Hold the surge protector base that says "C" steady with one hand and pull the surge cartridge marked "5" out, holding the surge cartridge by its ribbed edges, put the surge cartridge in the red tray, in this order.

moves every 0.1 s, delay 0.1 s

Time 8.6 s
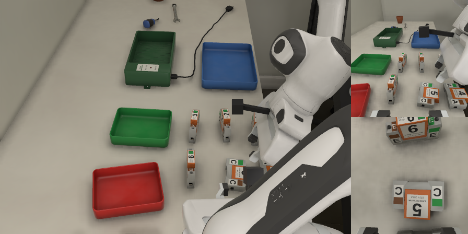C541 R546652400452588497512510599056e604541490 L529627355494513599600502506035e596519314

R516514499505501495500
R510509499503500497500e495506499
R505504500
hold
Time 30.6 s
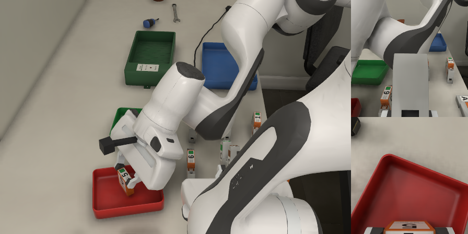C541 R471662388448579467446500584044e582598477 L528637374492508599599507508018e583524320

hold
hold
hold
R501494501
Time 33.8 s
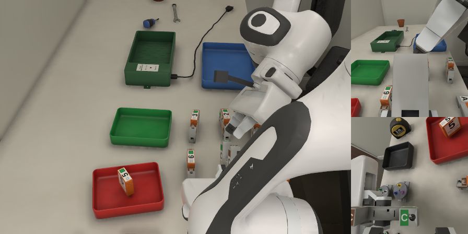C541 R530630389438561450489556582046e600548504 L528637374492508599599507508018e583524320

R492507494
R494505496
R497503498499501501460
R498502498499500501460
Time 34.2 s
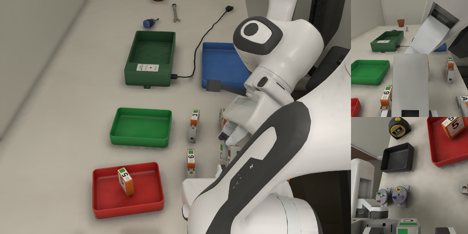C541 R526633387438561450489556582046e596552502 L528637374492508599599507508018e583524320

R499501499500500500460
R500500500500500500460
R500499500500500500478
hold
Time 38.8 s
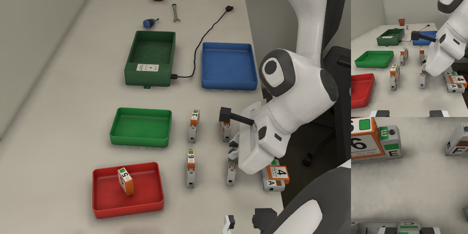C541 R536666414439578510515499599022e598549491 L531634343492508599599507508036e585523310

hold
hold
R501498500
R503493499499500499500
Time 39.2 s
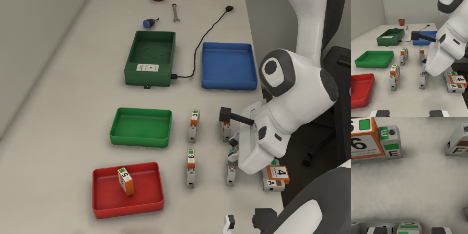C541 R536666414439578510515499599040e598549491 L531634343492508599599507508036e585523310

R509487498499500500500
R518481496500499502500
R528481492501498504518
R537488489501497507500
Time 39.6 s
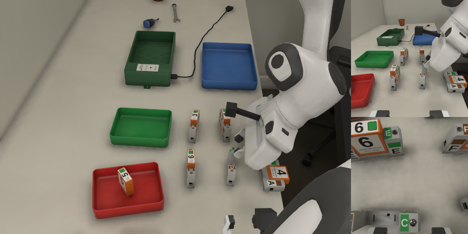C541 R541661413438578509514501599040e602543490 L531634343492508599599507508036e585523310

R544497486501496510500e515487485
R546502485501495511500e511492482
R545504485501495512500e508496479
R545507486501495512500e504501477
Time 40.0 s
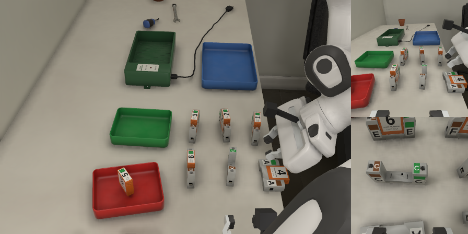C541 R559658407428569505508501600052e609537484 L531634343492508599599507507036e585523310

R542512487502495510500
R532518491502497508500
R520520495501498506500
R511518499501499504500
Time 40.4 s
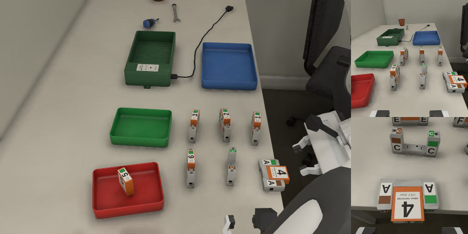C541 R576663402417556501502501600058e609540474 L531634343492508599599507508036e585523310

R506512500500499502500
hold
hold
R500500500
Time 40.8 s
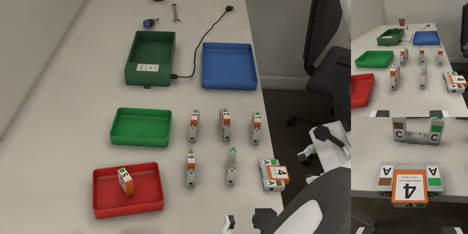C541 R579669401415553500500500600058e606544469 L531634343492508599599507508036e585523310

hold
R497502500
R491506500
R486509501
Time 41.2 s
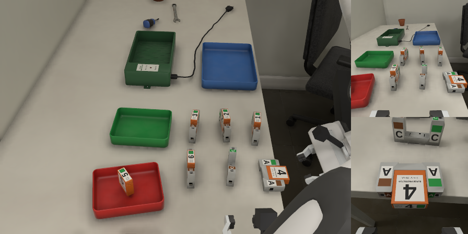C541 R578669401415553500500500600058e605544469 L531634343492508599599507508036e585523310

R484510500
R484509500
R487508500500500500500
R490506500
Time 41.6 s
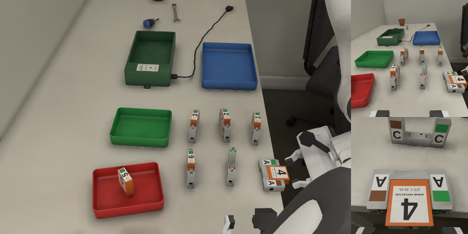C541 R571674402415553500500500600058e602548470 L531634343492508599599507508036e585523310

R494505500
R496503500
R498501500
hold
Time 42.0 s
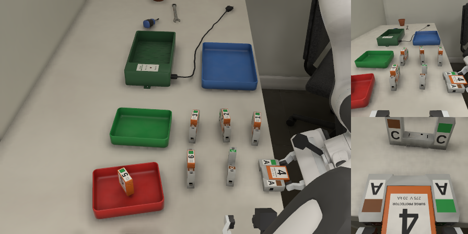C541 R569675401415553500500500600058e600550470 L531634343492508599599507508036e585523310

R500500500500500500460
R500500500500500500460
R500500500500500500460
Re498502502
R500500500500500500490
R500500500500500500490
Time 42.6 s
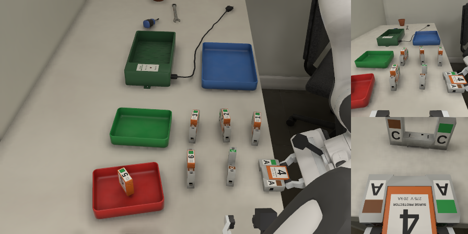C541 R569675401415553500500500600045e600551470 L531634343492508599599507508036e585523310

R500499500500500500490
R498496500500500499500
R496492500500500496500
R494490500500500493500
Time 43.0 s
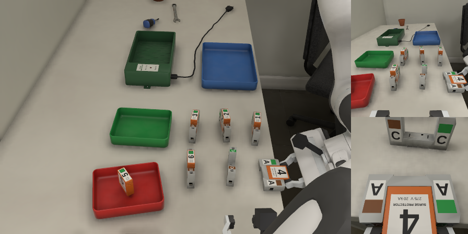C541 R568675401416554500500500600044e600550471 L531634343492508599599507508036e585523310

R494489500500500490500
R495490500500500487500
R496491500500500486500
R496492500500500486500
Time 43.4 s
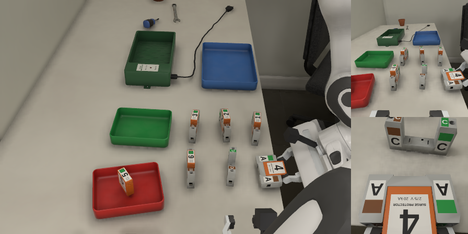C541 R566670401425566500500500600044e602545477 L531634343492508599599507508036e585523310

R497492500500500485500
R497492500500500484500e499498518
R496493500499500483500
R495494500499500483500
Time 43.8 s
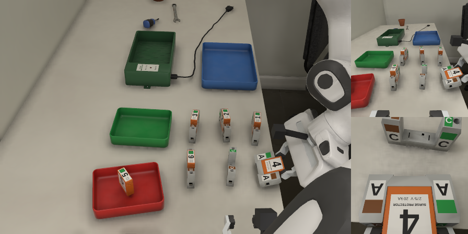C541 R565667402441581501500499600044e603543484 L531634343492508599599507508036e585523310

R495493500500500483500
R494493500500500483500
R493494500499500483500
R493494500499501482500
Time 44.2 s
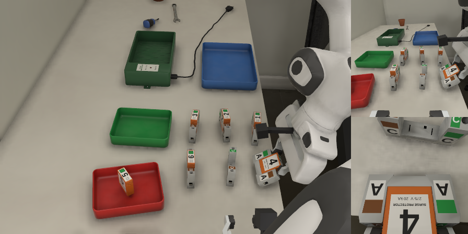C541 R563664402464593501499499600044e601544490 L531634343492508599599507508036e585523310

R494494500500501482500
R493495500500500483500
R493496500500500483500
R493497501500500483500
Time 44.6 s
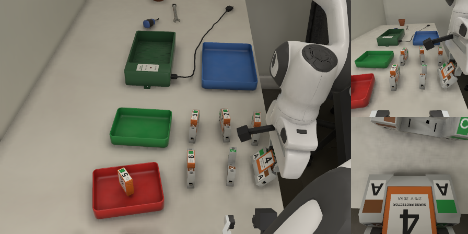C541 R560661402491600500499500600044e597550497 L531634343492508599599507508036e585523310

R494498500500500483500
R494498500500500484500
R495499500500500484500
R495499500500500485500
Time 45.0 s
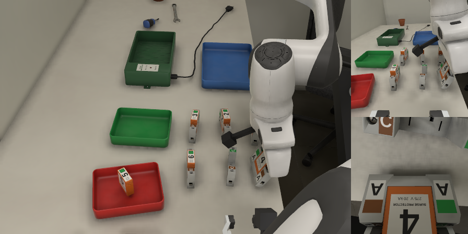C541 R557660402517599500499500600044e592558500 L531634343492508599599507508036e585523310

R495500499500500485500e489522499
R496500499500500486500
R496501500500500487500
R496501500500500488500
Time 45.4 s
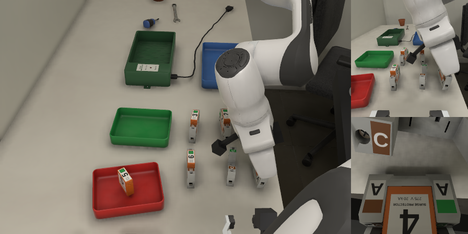C541 R555660402539592500499500600044e587567500 L531634343492508599599507508036e585523310

R496502500501500489500
R498502500501500493500
hold
R501502500
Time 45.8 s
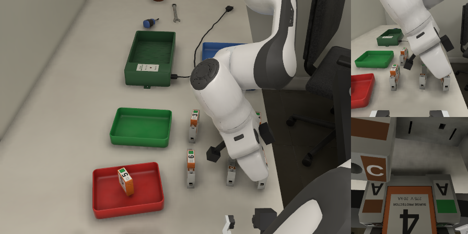C541 R554661402553585501499500600044e585573497 L531634343492508599599507508036e585523310

R501504500
R501505500
R500503500
R500501500
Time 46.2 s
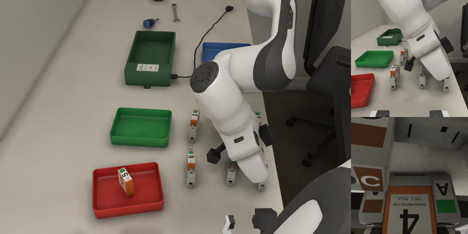C541 R554662402553585501499500600044e585574497 L531634343492508599599507508036e585523310

hold
hold
R500500500500500500516
hold
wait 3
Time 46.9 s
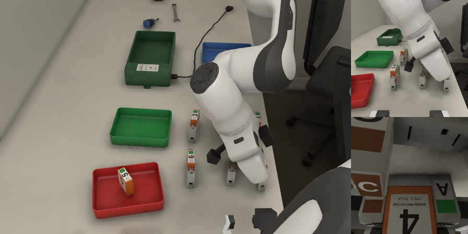C541 R554663402553585501499500600053e585574497 L531634343492508599599507508036e585523310

hold
R499498500
R498492500
R498484500
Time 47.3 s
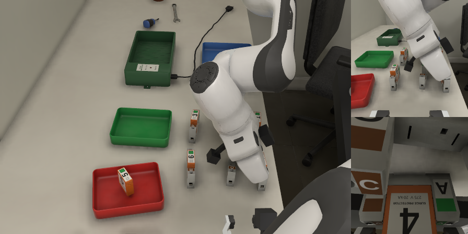C541 R554662402553585501499500600060e585574497 L531634343492508599599507508036e585523310

R497474500
R495465500
R494458500
R494458500
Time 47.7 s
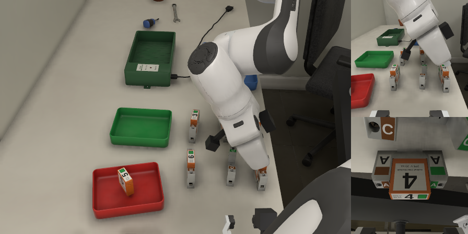C541 R552649402553585501499500600060e586569497 L531634343492508599599507508036e585523310

R495462500e505489501
R497469500
R497478500
R499487499
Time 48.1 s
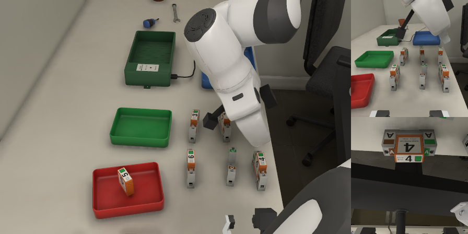C541 R550634402552585500499500600060e589563498 L531634343492508599599507508036e585523310

hold
hold
R500500500
hold
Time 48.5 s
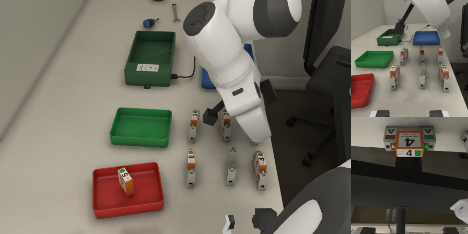C541 R550632402553585501499500600060e589562497 L531634343492508599599507508036e585523310

hold
hold
hold
hold
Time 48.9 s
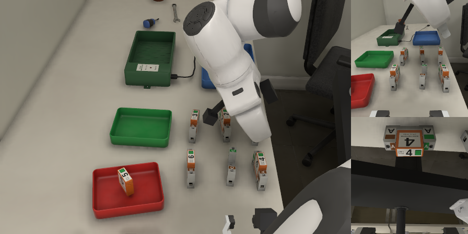C541 R550631402553585501499500600060e589562497 L531634343492508599599507508036e585523310

hold
hold
hold
hold
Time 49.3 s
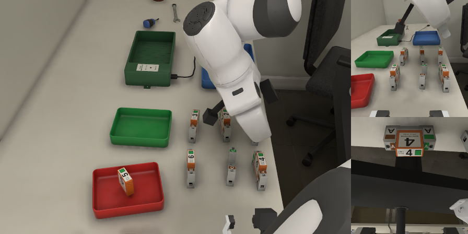C541 R550631402553585501499500600060e589562497 L531634343492508599599507508036e585523310

done
